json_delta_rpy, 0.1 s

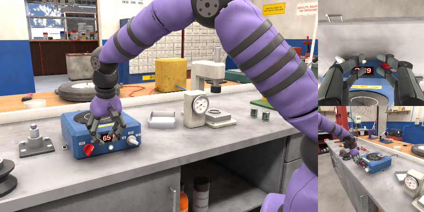R 629 -138 86, 14 -20 -97, 70 71 -4, 24, tips 18 -20 147, 18 20 146, -18 20 146, -18 -21 147. Camera 259 547 391, 27 -93 -26, -96 -28 0

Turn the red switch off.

{"arm": {"position": {"x": 4.6, "y": 3.5, "z": -3.4}, "rotation": {"roll": 2.9, "pitch": -2.8, "yaw": -0.3}, "grip": 0.20}}
